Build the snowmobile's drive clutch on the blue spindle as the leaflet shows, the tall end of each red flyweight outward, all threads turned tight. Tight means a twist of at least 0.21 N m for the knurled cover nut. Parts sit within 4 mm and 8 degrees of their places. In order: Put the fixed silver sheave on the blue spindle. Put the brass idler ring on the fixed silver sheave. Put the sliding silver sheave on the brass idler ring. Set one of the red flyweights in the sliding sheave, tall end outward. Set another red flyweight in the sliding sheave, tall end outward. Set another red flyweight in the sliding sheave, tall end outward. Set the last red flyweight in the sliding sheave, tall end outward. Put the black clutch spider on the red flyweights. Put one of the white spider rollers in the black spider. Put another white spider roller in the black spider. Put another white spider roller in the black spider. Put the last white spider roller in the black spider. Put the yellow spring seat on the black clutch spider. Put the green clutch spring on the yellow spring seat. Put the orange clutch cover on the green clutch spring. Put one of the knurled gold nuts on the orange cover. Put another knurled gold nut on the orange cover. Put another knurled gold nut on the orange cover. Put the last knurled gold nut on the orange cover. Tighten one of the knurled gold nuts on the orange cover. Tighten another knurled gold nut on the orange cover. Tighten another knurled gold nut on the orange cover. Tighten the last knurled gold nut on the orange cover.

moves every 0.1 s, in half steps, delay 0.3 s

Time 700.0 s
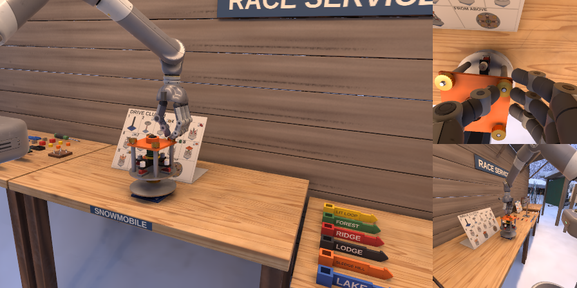C515 R466561509500600500599500483014t500480676i530518678m500518678r470518678e396441461

R497500501499388502500
R500500500499388502500
R500500500500388500500
R498500499500388500500
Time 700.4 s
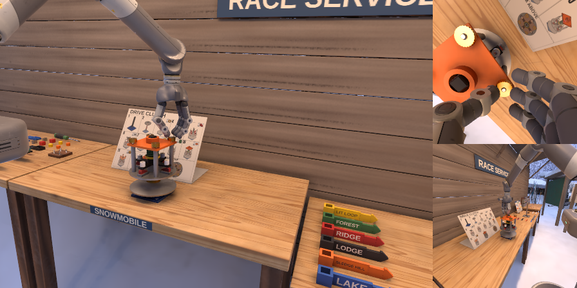C515 R465561509500600500576500565014t500480676i530518678m500518678r470518678e403439455

R498500499499390502500
R500500500499392502500
R500500500500392500500
R498500499500392500500
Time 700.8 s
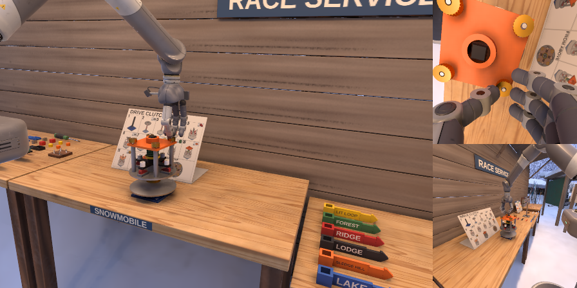C515 R465561509500600500500500600014t500480676i530518678m500518678r470518678e409437449

R498500499499394502500
R499502497499394502500
R501500498499392502500e520502482
R498500499500392500500
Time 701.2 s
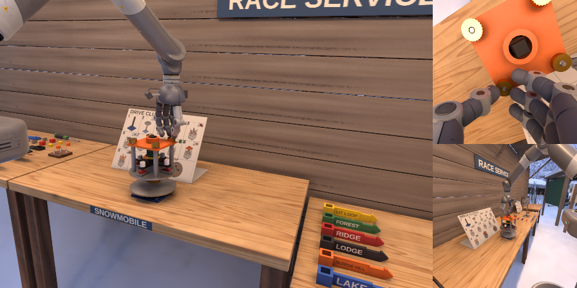C515 R465561509500600500426501567014t500480676i530518678m500518678r470518678e415437444

R498500499500392500500
R501500498499394502500
R503500499499412502500
R500502500500454500500
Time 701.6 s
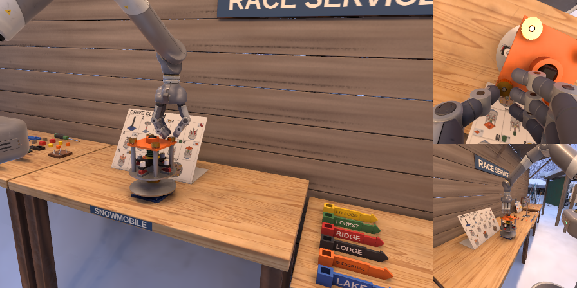C515 R465561509500600500400500490014t500480676i530518678m500518678r470518678e419438440

R498500499500488500500
hold
R500500500502500501500
hold
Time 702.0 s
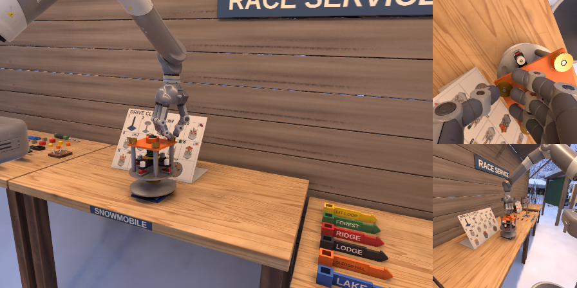C515 R465561509500600499418500442014t500480676i530518678m500518678r470518678e422439438

R500500500
R500504500
R501514498
R501520498500518500500
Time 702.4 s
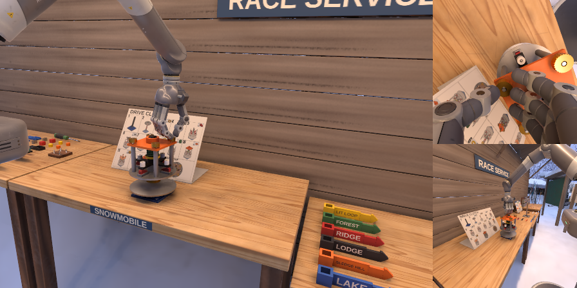C515 R465561509500600500419500442014t500480676i530518678m500518678r470518678e422439437

R500514500500560500500
R498512499498594499500t500499501m500500501
R497512501497608501500
R500512500499610502500t500498501
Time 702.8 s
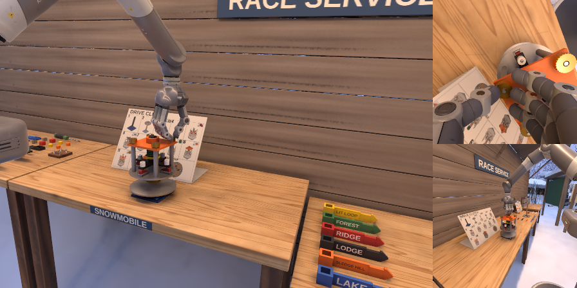C515 R465563509500600501412500452014t500481675i530518678m500518677r470518678e422439439

R500512500500610500500
R498512499500610500500m500500501
R500512500500608500500
R500512500499608502500
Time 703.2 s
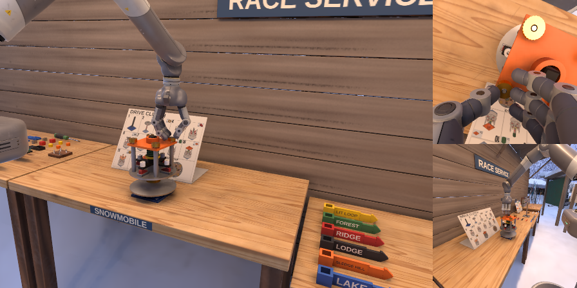C515 R465563509500600500408500540014t500480675i530518678m500518678r470518678e416438443

R500512500499612502500
R500512500500614500500t500498502
R501512498498614499500
R501512498500614500500
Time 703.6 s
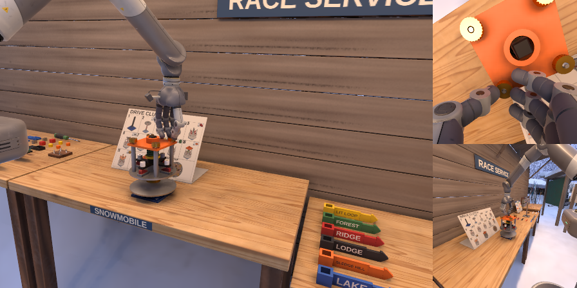C515 R465563509500600500459500591014t500480675i530518678m500518678r470518678e411438448

R501512498500614500500
R501512498500614500500
R500512500500614500500
R501512498500614500500t500497501
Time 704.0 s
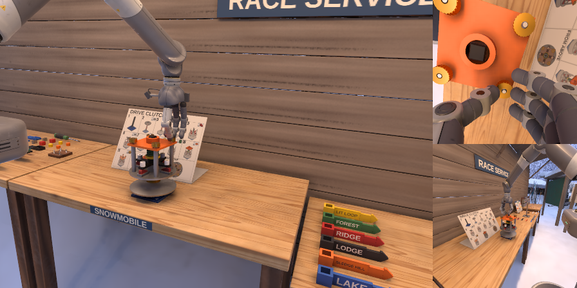C515 R466563509500600500543500590015t500480676i530518678m500518678r470518678e405439453

R499512497500614500500
R499512497500616500500m500499500
R499512497498616499500
R499512497498614499500
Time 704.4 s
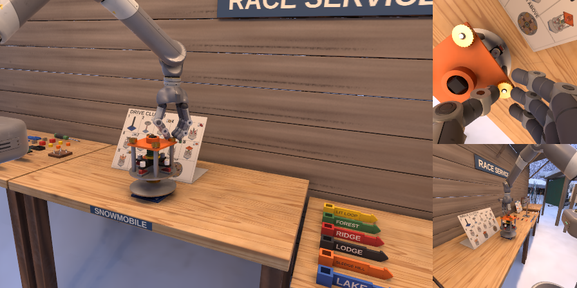C515 R466563509500600500597500526015t500480676i530518678m500518678r470518678e399441459

R498512499498614499500
R498512499499614497500
R498512499499614497500
R498512499500614500500
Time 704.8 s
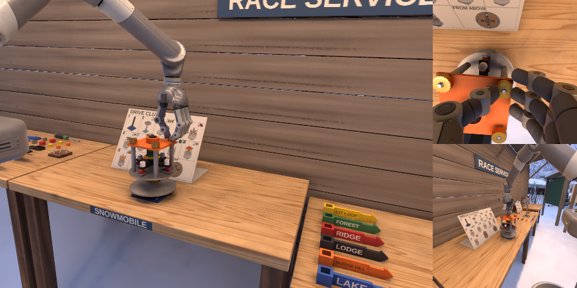C515 R466563508499600500575500434015t500480676i530518678m500518678r470518678e392445465

R498512499500614500500
R498512499498616499500
R498512499498616499500
R497512501498614499500
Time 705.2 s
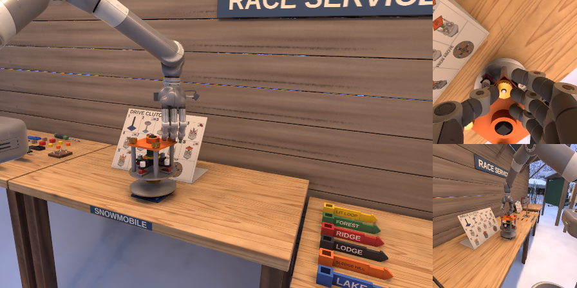C515 R466563508500600501508501400015t500480676i530518678m500518678r470518678e385450472

R497512501497614501500
R497512501499614502500
R499512502500614500500
R500510500498610499500
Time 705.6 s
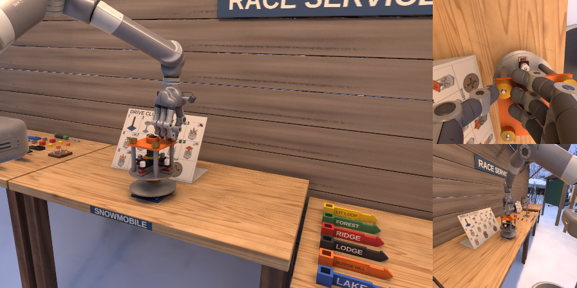C515 R465563508500600500429500429016t500479676i530518678m500518678r470518678e377459479

R498500499497572501500m500499499
R500490500499520502500t500499501
R501490498500460500500
R501494498500412500500
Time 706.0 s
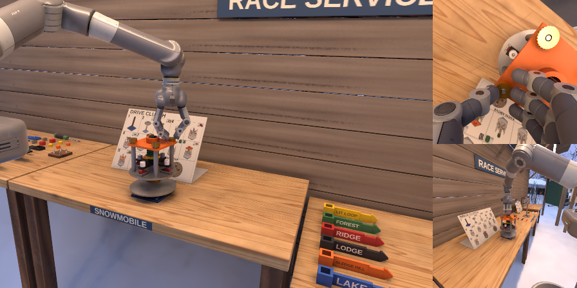C515 R465563509500600500400500503016t500479676i530518678m500518678r470518678e372469484

R498498499499392502500t500501499
R503498499499388502500m500501501
R503500499500386500500t500501499
R501500498500388500500
